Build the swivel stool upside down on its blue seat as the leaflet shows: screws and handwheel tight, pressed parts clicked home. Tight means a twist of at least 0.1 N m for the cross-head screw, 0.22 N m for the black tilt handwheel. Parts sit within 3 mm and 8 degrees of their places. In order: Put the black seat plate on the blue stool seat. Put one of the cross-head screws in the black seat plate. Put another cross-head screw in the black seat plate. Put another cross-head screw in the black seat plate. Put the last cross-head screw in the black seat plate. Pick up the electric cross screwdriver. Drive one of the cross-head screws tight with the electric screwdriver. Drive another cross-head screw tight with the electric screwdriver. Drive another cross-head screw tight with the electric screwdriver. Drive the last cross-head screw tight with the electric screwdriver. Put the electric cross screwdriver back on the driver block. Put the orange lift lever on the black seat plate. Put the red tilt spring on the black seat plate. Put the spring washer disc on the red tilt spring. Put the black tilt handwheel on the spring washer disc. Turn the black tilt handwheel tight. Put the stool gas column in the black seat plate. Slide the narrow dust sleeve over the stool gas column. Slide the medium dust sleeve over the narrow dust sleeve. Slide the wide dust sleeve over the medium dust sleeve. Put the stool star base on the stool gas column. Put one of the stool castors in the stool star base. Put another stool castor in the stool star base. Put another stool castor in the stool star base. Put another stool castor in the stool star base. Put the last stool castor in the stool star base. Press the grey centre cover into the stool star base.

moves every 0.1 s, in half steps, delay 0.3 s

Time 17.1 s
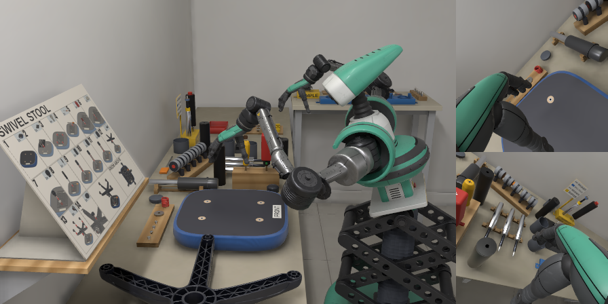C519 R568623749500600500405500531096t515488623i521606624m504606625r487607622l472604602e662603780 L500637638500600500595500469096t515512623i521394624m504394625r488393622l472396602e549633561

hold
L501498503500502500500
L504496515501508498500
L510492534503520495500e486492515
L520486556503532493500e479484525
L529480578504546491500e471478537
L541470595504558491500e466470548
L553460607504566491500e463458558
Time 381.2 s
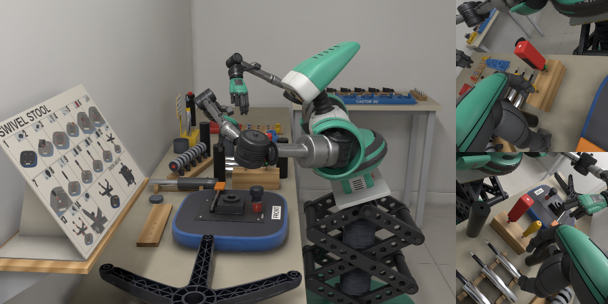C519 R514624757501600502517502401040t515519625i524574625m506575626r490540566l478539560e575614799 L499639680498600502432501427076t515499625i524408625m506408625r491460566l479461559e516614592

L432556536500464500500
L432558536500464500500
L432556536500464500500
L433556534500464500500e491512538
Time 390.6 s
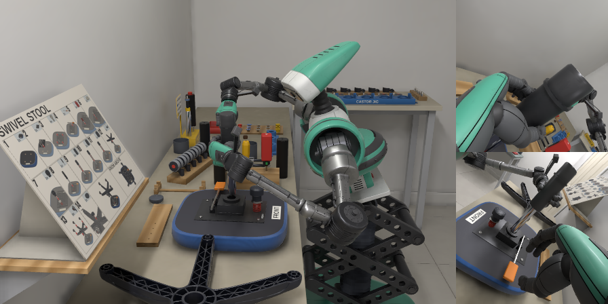C519 R501630680498597474491474404040t515519625i524574625m506575626r490540566l478539560e548608783 L500616623535501594594500465038t515483624i524431625m505430625r490457556l478458551e580656552

L503496504496500503500
L503496504496500503500
L503496504496500500500
L504496502496500500500
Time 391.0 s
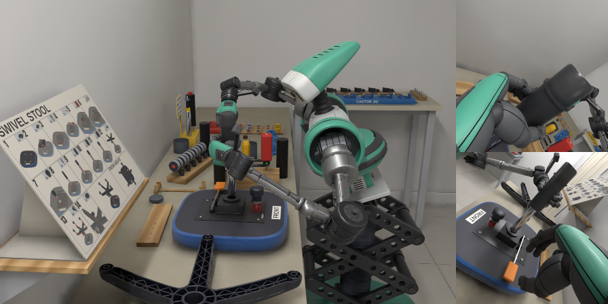C519 R501630680498597474491474404040t515519625i524574625m506575626r490540566l478539560e548608783 L500616624535503594594500465038t515483624i524431625m505430625r490457556l478458551e579655552

L504496502496500503500
L503496504496500503500
L503496504496500500500
L503496504496500500500
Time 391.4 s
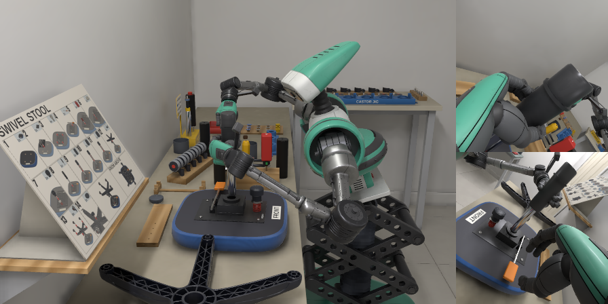C519 R501630680498597474491474404040t515519625i524574625m506575626r490540566l478539560e548608783 L500616624535506594594500465038t515483624i524431625m505430625r490457556l478458551e579654552

L503496504496500503500
L503496504496500503500
L504496502495500502500
L504496502
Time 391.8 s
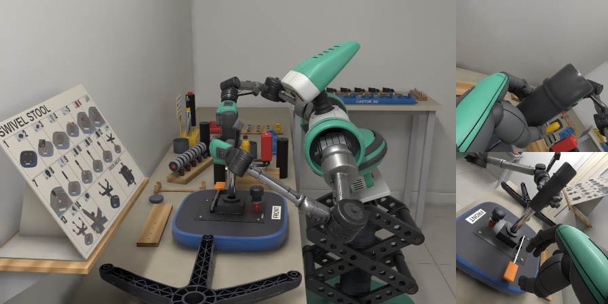C519 R501630680498597474491474404040t515519625i524574625m506575626r490540566l478539560e548608783 L501616625535509593594500465038t515483624i524431625m505430625r490457556l478458551e579653551

L503496504497500501500
L503496504497500501500
L504498502496500503500
L502502501497500501500
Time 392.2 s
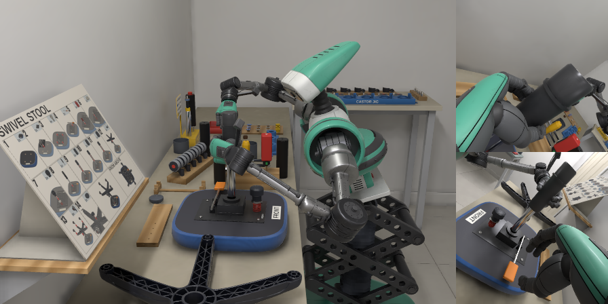C519 R501630680498597474491474404040t515519625i524574625m506575626r490540566l478539560e548608783 L501617625535512593594500465038t515483624i524431625m505430625r490457556l478458551e579653551

L502506501
L502508501
L502508501
L502508501
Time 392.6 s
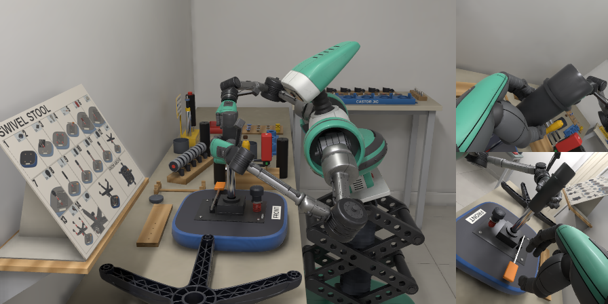C519 R501630680498597474491474404040t515519625i524574625m506575626r490540566l478539560e548608783 L501618626534513593594500465038t515483624i524431625m505430625r490457556l478458551e579653551

L503506499
L503506499
L502506501
L502506501
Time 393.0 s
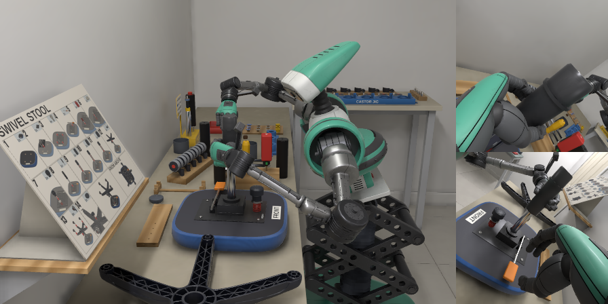C519 R501630680498597474491474404040t515519625i524574625m506575626r490540566l478539560e548608783 L501620626534513593594500465038t515483624i524431625m505430625r490457556l478458551e580654551

hold
hold
hold
hold
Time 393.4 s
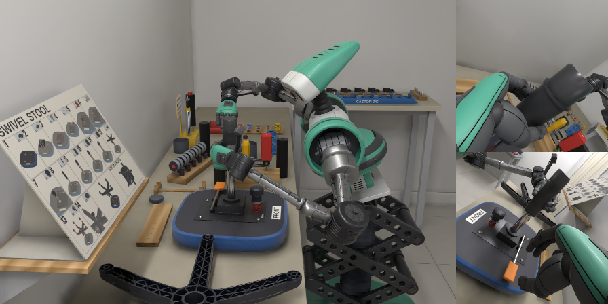C519 R501630680498597474491474404040t515519625i524574625m506575626r490540566l478539560e548608783 L501622626535513593594500465038t515483624i524431625m505430625r490457556l478458551e580655552

hold
L502498501
L502502501e504496497
L502506501e505498498
L502506501e504500500
L503508499
L503508499497500501500
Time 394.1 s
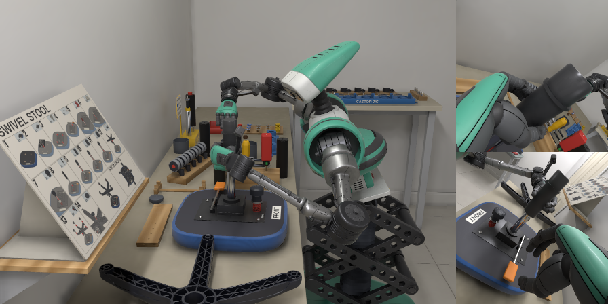C519 R501630680498597474491474404040t515519625i524574625m506575626r490540566l478539560e548608783 L501623626534513593594500465038t515483624i524431625m505430625r490457556l478458551e581655552

L502508501
L502506501
L502508501
L503508499
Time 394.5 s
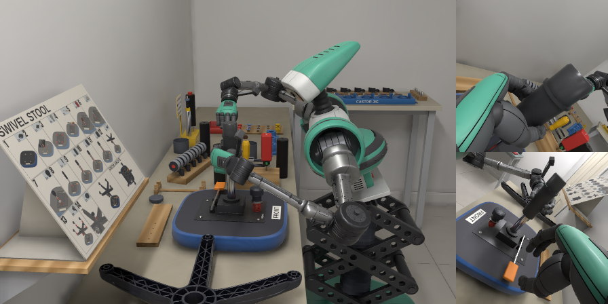C519 R501630680498597474491474404040t515519625i524574625m506575626r490540566l478539560e548608783 L501626626534514593594500465038t515483624i524431625m505430625r490457556l478458551e582656552

L502508501
L500512500t504459486i497521494m500521491
L500516500
L500518500
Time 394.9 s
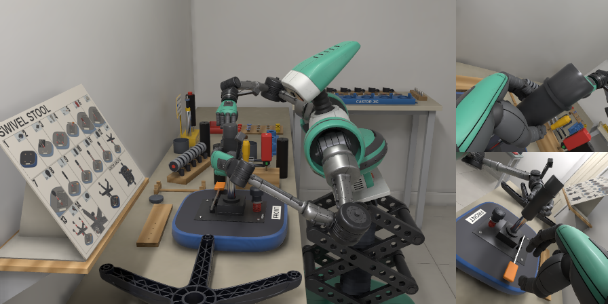C519 R501630680497597474491474404040t515519625i524574625m506575626r490540566l478539560e548607783 L501627626534514593594500465038t516483624i524431625m506430625r490457556l478458551e582657553

L500522500
L498526499i497520493m498520492
L498528499
L498528499
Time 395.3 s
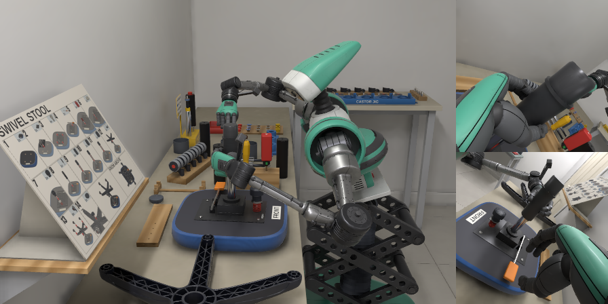C519 R502630680497597474491474404040t515519625i524574625m506575626r490540566l478539560e548607783 L501628626534514593594502465037t519482624i524430625m508429625r490457556l478458551e583658553

L496530498
R496502498 L496500498498500499500
L495498497499500497500
L495500496
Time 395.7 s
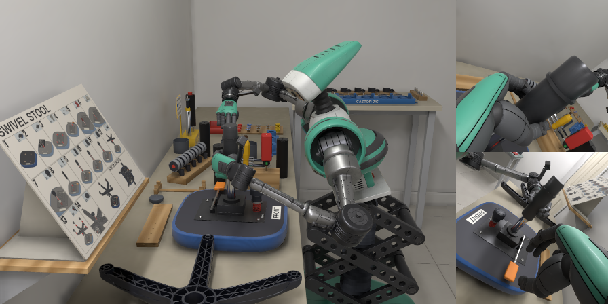C519 R502630681497597474491474404040t515519625i524574625m506575626r490540566l478539560e548608783 L502630626534514593594502465034t523479623i524431625m507430625r490457556l478458551e583659554

hold
L495502496
hold
Rt500498500i500502500m500502500 L495504496t499469490i499516495m499516494
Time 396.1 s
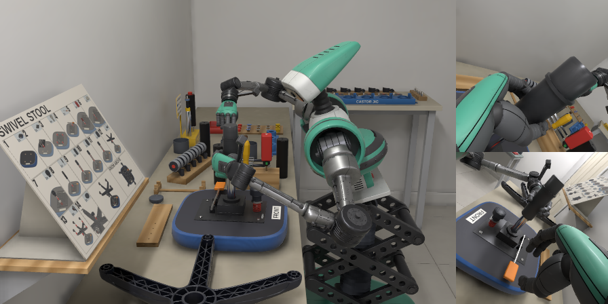C519 R502630680497597474491474404040t515519625i524574625m506575626r490540566l478539560e548608783 L502630626534514593594502465033t521479624i523431625m506430625r490457556l478458551e583659554

Rt500493500i500508500m500507500 L495504493499500497500t499488498i500506499m500506498
Rt500487500i500513500m500513500 L491502487t500501500i500499500m500499500
Rt500483500i500517500m500516500 L486500473t500501500i499499500m500499500
Rt500482500i500517500m500518500 L481498456t500501500i499498500m500499500
Ri500512500 L477494438501498498500t500499499i499499499m500499499
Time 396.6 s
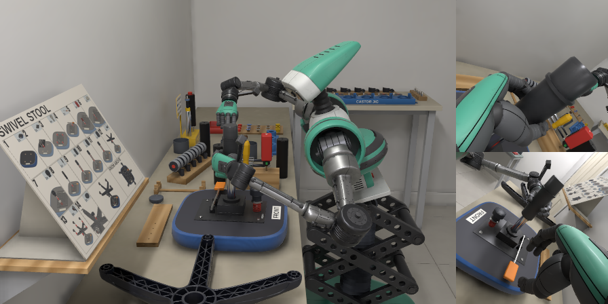C519 R502630681497597474491474404048t515515625i524579625m506579626r490540566l478539560e548608783 L502630626535514593594501465035t521480624i524431625m506430625r490457556l478458551e583659554

L474492430t499499499i500498499m500497499r500500501l500500501
L478492443t497505500i500490500m500490500r500501502l501502504e488480492
L487492463t495512501i501485501m500485500r500502506l500501503
L493496481t495513501i500484501m500485500r500501504l500501504
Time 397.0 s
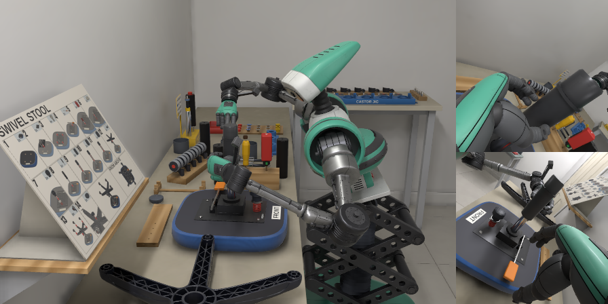C519 R501630680497597474491474404087t515496625i524598625m506598626r490540566l478539560e548608783 L498629617534514593594500466042t521484624i523428625m506427625r490457556l478458551e582658553

Lr500503504
Lr500502503l501502504
L500500500i500498499r500502503
Lr500500502l501501503
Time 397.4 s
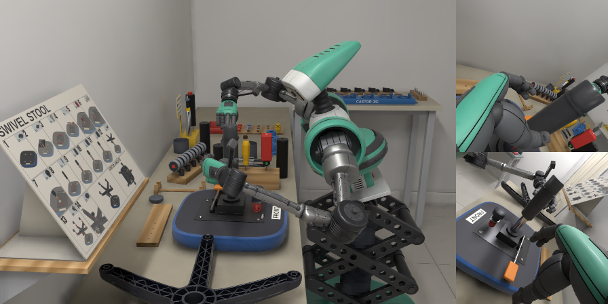C519 R501630680497597474491474404089t515495625i524599625m506599626r490540566l478539560e548607783 L495627609534514593594500465070t517496625i523411626m507411625r490459561l478459555e580655552

Lr500500502
L500500500r500499501
L500502500r500499501l500500501
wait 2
L500500500
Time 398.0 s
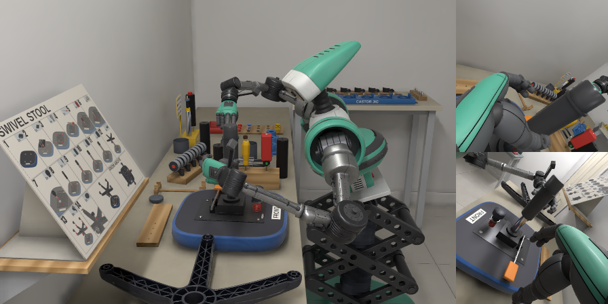C519 R501630680497597474491474404089t515495625i524599625m506599626r490540566l478539560e548607783 L495628609534514593594500465076t515499625i523408625m507408625r490461565l479461559e579655552

hold
R500498500
R497496507497504496500
R489492519493512492500
R479488534488522488500e520526523
R472484553484532483500e530534530
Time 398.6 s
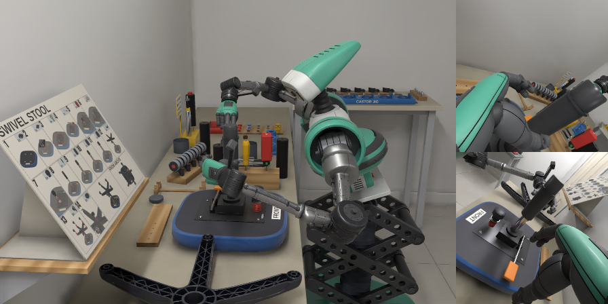C519 R501630680498597474491474404089t515495625i524599625m506599626r490540566l478539560e548607783 L495628609534514593594500465076t515499625i523408625m507408625r490460566l479461560e579655552

R465484572479540479500e541538535
R460482592475548474500e556538540
R459484613473556469500e569540542
R460486634472562466500e580536541
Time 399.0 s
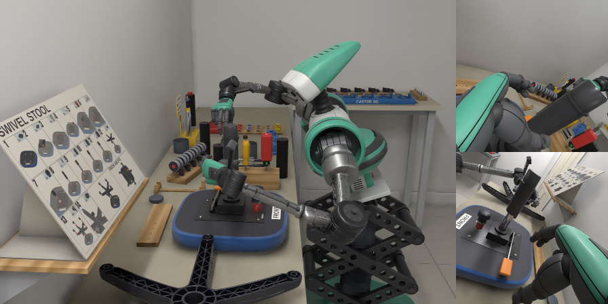C519 R496627689502593465470467411089t515495625i524599625m506599626r490540566l478539560e552612787 L495628609534514593594500465076t515499625i523408625m507408625r490460566l479461560e579655552

R465492652470568466500e591534537
R475494668468572465500e605522530
R488494678470574466500e611508522
R505490684472576466500
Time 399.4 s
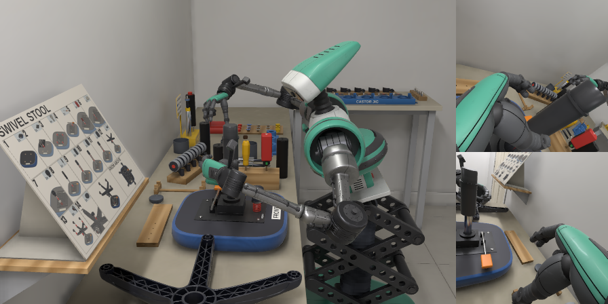C519 R487623714503583445429463441089t515495625i524599625m506599626r490540566l478539560e567620796 L495628609534514593594500466076t515499625i523408625m507408625r490460566l479461560e579655552

R518492680474574470500
R531480672476572475500e607468494
R541472659482570478500e601454484
R548462641486566482500e589442476
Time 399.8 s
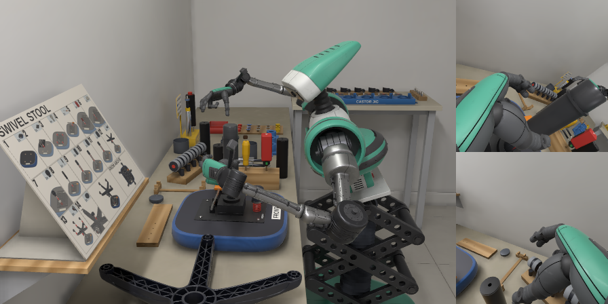C519 R485621751486570429403478497089t515495625i524599625m506599626r490540566l478539560e590622802 L495628609534514593594500465076t515499625i523408625m507408625r490460566l479461560e579655552

R547460616489558486500e574444471
R543446596493552492500e562438468
R540450574496544494500e547438467
R532452553498536495500e535444468
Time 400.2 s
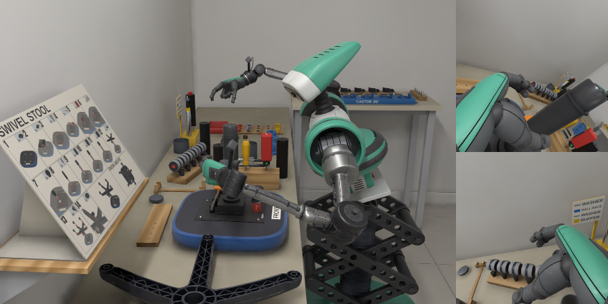C519 R492615784461564434412495547089t515495625i524599625m506599626r490540566l478539560e612613799 L495628609534514593594500465076t515499625i523408625m507408625r490460566l479461560e579655552

R524458538499528497500e525454472
R517470526501520498500e515466478
R510478516500512500500
R505488507500506500500
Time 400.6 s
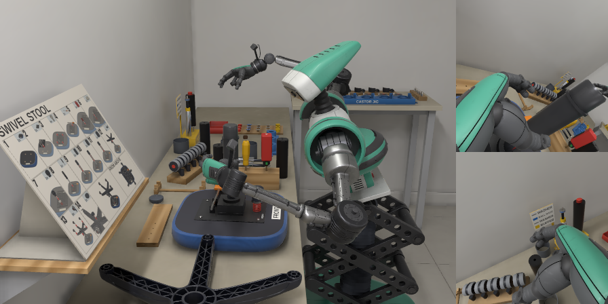C519 R499604799445564446430500572089t515495625i524599625m506599626r490540566l478539560e622600792 L495628609534514593594500465076t515499625i523408625m507408625r490460566l479461560e579655552

hold
hold
hold
R500518500e499518497 Le495512497
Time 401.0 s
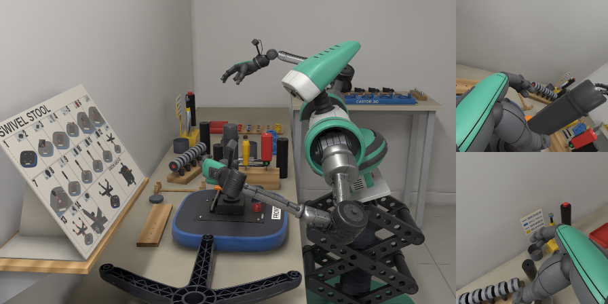C519 R501601802441564451436500577089t515495625i524599625m506599626r490540566l478539560e625596789 L495628609534514593594500465076t515499625i523408625m507408625r490460566l479461560e579655552

R500540500
R498570499
R500582500
R503602499
R502606501
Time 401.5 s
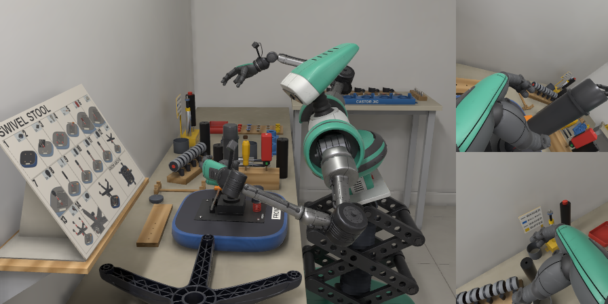C519 R501606802441565451436500577089t515495625i524599625m506599626r490540566l478539560e625598788 L495629609534514593594500466076t515499625i523408625m507408625r490460566l479461560e579657552

R500608500
R500610500
R500610500
R500606500
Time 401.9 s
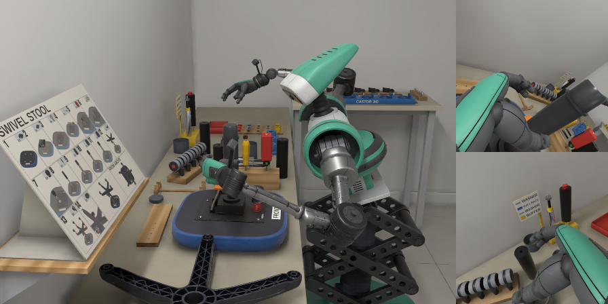C519 R501625802441564451436500577089t515495625i524599625m506599626r490540566l478539560e628601788 L495628609534514593594500465076t515499625i523408625m507408625r490460566l479461560e579657552

R500596500
R501584498
R503562499
R502540501
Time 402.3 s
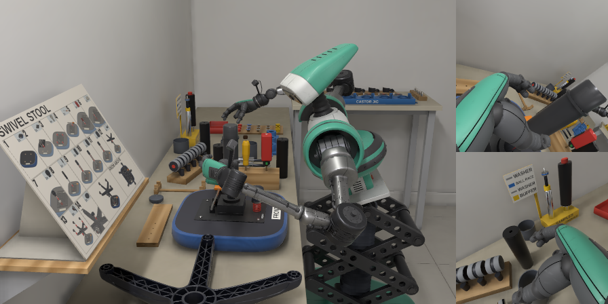C519 R501649802441564451436500577089t515495625i524599625m506599626r490540566l478539560e626603790 L495628609534514593594500466076t515499625i523408625m507408625r490460566l479461560e579657552

R502520501
hold
hold
hold
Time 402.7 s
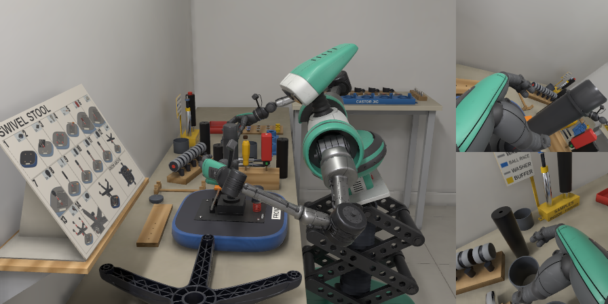C519 R501663802441564451436500577089t515495625i524599625m506599626r490540566l478539560e623604792 L495628609534514593594500465076t515499625i523408625m507408625r490460566l479461560e579657552

R493512497502500501500t500502500i500497500m500498500
R484526492t500504500i500495500m500496500
R481536489
R482536487501500498500t501500500i499500500m500500499
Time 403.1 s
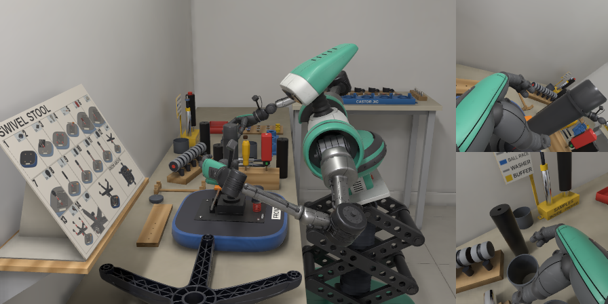C519 R501664802441564451436500577089t515495625i524599625m506599626r490540566l478539560e622604792 L495628609534514593594500465076t515499625i523408625m507408625r490460566l479461560e579657552

R487532489t500505500i500498500m500498499r500501499l501501499
R494528495t500501500i500499500m500498500r500501500
R498516499t500502500m500498500
Rt500499500r500500501
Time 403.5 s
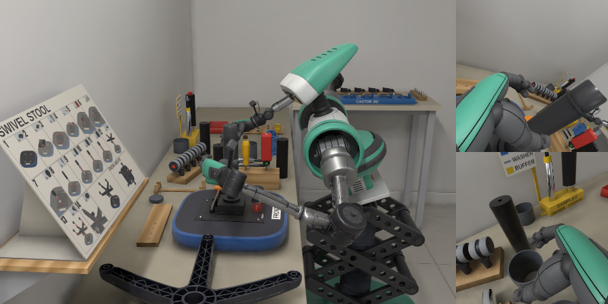C519 R497670800441564451436500577081t515499625i524594625m506596626r490540566l478539560e611595793 L495628609534514593594500465076t515499625i523408625m507408625r490460566l479461560e579657552

Ri500501500l500499500
hold
Rt500501500i500497500m500497500
R501502498t500503500i500496500m500495500
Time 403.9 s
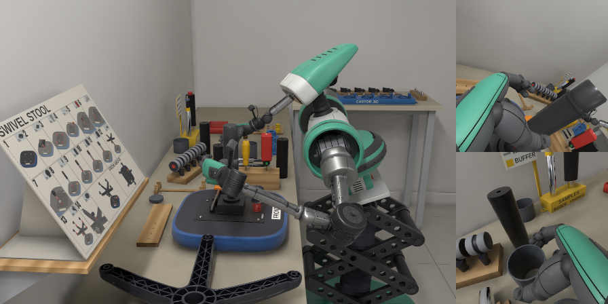C519 R496674799441565452436500577078t515500625i524593625m506594625r490540566l479540559e606594793 L495628609534514593594500465076t515499625i523408625m507408625r490460566l479461560e579657552

R501504498i500495500m500495500
Rt500503500i500495500m500495500
Rt500503500i500495500m500495500
Ri500495500m500495500
Rt500503500i500495500m500495500
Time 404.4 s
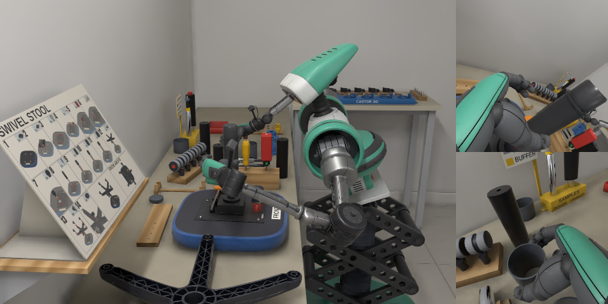C519 R496675799441565452436500577071t515503625i524589625m506589625r490540566l479539559e606594793 L495628609534514593594500465076t515499625i523408625m507408625r490460566l479461560e579657552

Rt500503500i500495500m500495500
Ri500495500m500495500
Rt500500499i500499500m500499500
Rt500506500i500498500m500498500r500500499
Rt500512500i500496500m500497499r500500497l501500497
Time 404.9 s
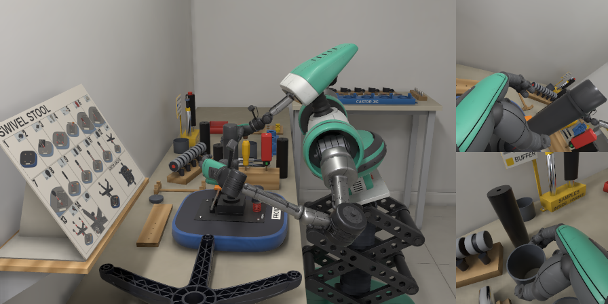C519 R496675799441565452436500577062t515505625i524583625m506583625r490540566l479539559e606594793 L495628609534514593594500465076t515499625i523408625m507408625r490460566l479461560e579657552

Rt501514500i499495500m500495499
Rt501514500i499493500m500493499r500500497
R500498500i499492499m500492499r500500497l501500497
R500488500 L499498488
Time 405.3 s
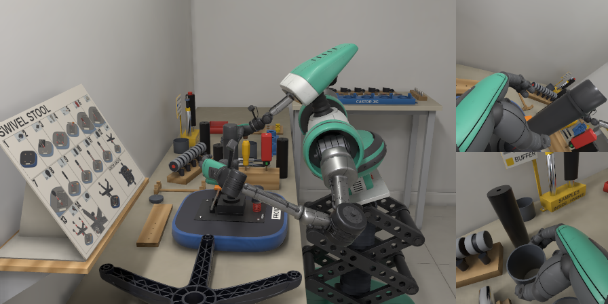C519 R496675799441565452436500577060t515506624i524582626m506582625r490540564l479539558e606594793 L495628609534514593594500465076t515499625i523408625m507408625r490460566l479461560e579657552

R500472500r500500497 L498498472
R503452493500498500500r500500497l500500498 L497498452
R504436482499494502500 L494500433
R507424468501488503500e575542496 L494500424
